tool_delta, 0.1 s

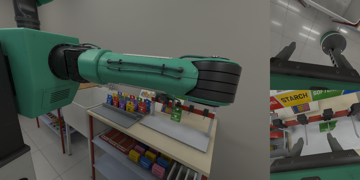R 230 290 737, 34 82 46, 80 1 -61, 69. L -752 105 1042, 0 100 0, 92 0 -38, 110. Base. Camera 481, 2 28 96, 100 -6 0

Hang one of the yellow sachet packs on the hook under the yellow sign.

R494444498500500500500 L501500500500500500500 B500500500
